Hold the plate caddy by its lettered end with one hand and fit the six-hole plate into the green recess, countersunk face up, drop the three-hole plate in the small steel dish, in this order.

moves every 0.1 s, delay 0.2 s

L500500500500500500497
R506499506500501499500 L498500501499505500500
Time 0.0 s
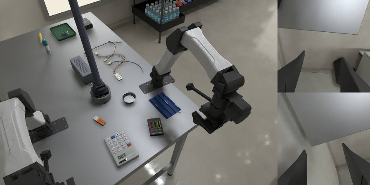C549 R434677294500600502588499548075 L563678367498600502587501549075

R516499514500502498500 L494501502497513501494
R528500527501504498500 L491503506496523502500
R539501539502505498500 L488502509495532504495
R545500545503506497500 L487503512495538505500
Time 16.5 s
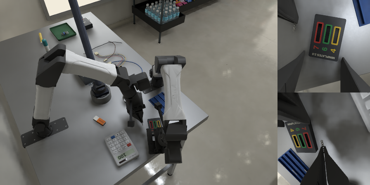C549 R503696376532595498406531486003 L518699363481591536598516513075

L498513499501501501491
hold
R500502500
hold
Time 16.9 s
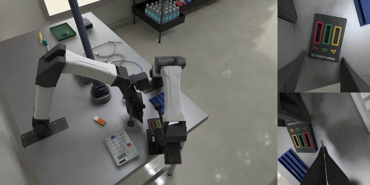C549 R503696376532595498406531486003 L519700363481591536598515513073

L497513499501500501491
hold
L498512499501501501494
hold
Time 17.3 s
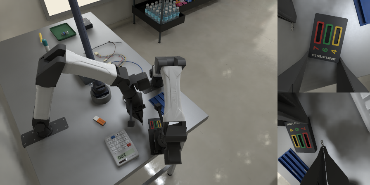C549 R503696376532595498406531486003 L519700363481591536598515513060

hold
R500503500500498502500 L500505498500497501500
R500504500500494504500 L502498499499494500500
R502504502500490505500 L501496500499490500500
R503503502499488505500 L501495502499486500500
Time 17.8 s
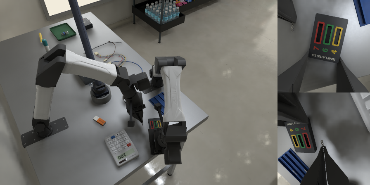C549 R503696376532595498406531486003 L519700363481591536598515514060

R504503501498487505500 L500496503498484500500
R505503501498487505500 L499496503498485500500
R510503501499491504500 L499499501498488500500
R515503501500494503500 L500501500498492500500
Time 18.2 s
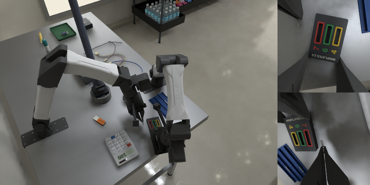C549 R503697377526596501408526471003 L519700364476591534595514529060

R518504501500497502500 L501504499498495500500
R518506500 L501506498
R515507499 L501505497
R512508499
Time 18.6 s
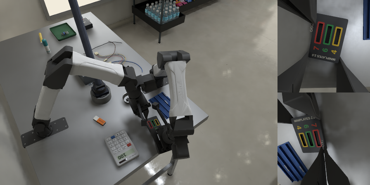C549 R508697377524597502410523463003 L519700365474592531591513538060

R509507499 L501505497497499500500
R507506500
hold
hold
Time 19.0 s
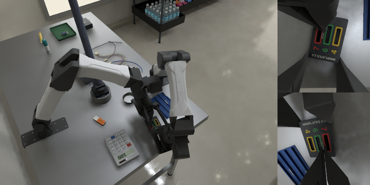C549 R513698377523597502410522463003 L519700365474592530591514539060

hold
R502503500
R504503499
R505503499
R504504500
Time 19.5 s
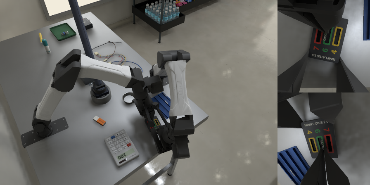C549 R514699377523597502410522463003 L519700365474592530591514539060

hold
R501504500501500501500
hold
hold
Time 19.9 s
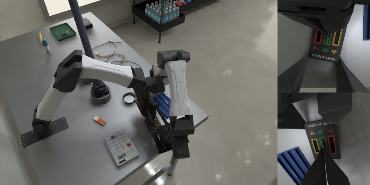C549 R516699377524597502410523463003 L519700365474592530591514539060

R500504499501501501500
R499504499501503501500
hold
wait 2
R500504499501501501510
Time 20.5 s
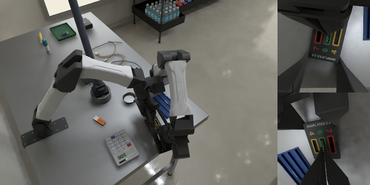C549 R515699377524597502409523465003 L519700365474592530591514539060

R500504499501502501506
hold
hold
hold
hold
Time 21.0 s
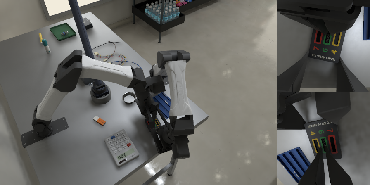C549 R516698377524597502409524466008 L519700365473592530591514539060

R494499500500501501500 L501506497498499500515
R489493500
R479489499500501500500
R469486497500501498500 L504506498
R459482487500504498500
R454480476500508499500 L504505498
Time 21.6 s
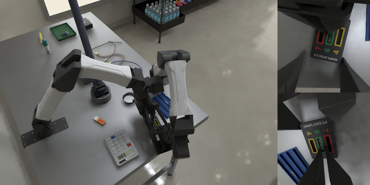C549 R512698377523597502409522466008 L518700365472591529591515539075

R448482470501511502500 L504496499
R445485466502513505500 L505487500499500498500
R443487465502514506500 L505480505500500497500
R443487466502515506500 L506477510498498496493
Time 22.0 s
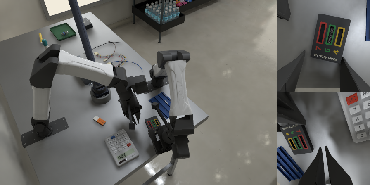C549 R495692370522597501406522473008 L518700365472591529591515540075

R443485467502515506500 L506479522494495493500
R446484468502514505500 L504486535491491490479
R451486471502512504500 L502494544490490489500
R457489475502509504500 L501500547490489488485
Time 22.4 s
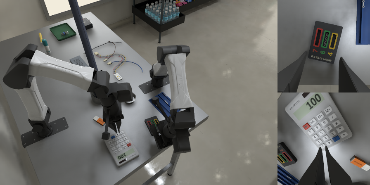C549 R475687356515599499402515491008 L520694369475593528590512541068

R468492481502507503500 L500502550492490488500
R477495488502505502500 L499503550493491488492
R486498495 L499504542494493489500
L500505534495494491497
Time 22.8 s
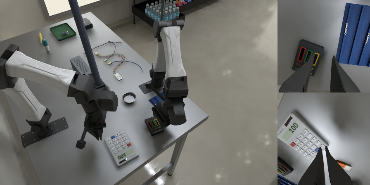C549 R459682346511599499401511505008 L520693387486598513585505552037

L501506523496495494500
R496500501 L501507515498497496500
L501505507499499497500
hold
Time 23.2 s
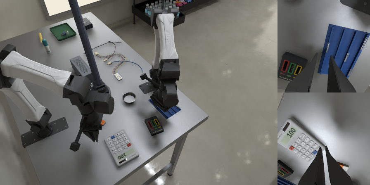C549 R457682344510599499401510508008 L520695400495600506581500559026

L501501501
hold
L501501500499499498494
L502505499498498498500
L502509499498498499488
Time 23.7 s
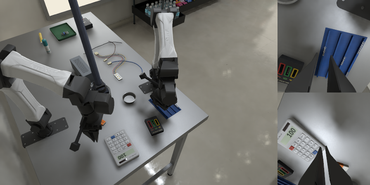C549 R457682344510599499401510508008 L520696402497600506580499559026

L502513501500498499500
L503514502501499499500
L503513502
L503511502
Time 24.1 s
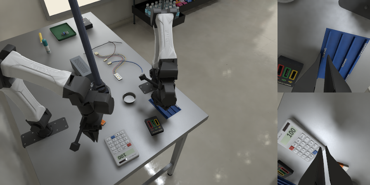C549 R457682344510599499401510508008 L520698402497600504579500561014

L503508502501499499500
L503506502
hold
hold
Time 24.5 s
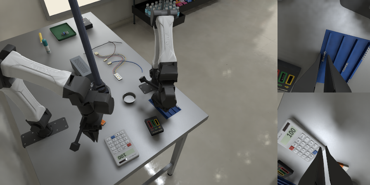C549 R457682344510599499401510508008 L520701402497600505579499561014

L502503501
hold
L502503501501500499495
hold
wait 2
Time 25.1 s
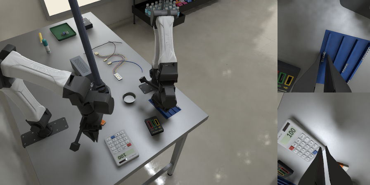C549 R457682344510599499401510508008 L520702402497600505579499561008

hold
hold
L502503500500500499503
L502503500500500499503
L502502501500500499495
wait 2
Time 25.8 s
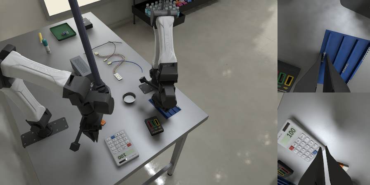C549 R457682344510599499401510508008 L520702402497600505579499562011

hold
hold
hold
L502500501501503499500
L501498500501506499500
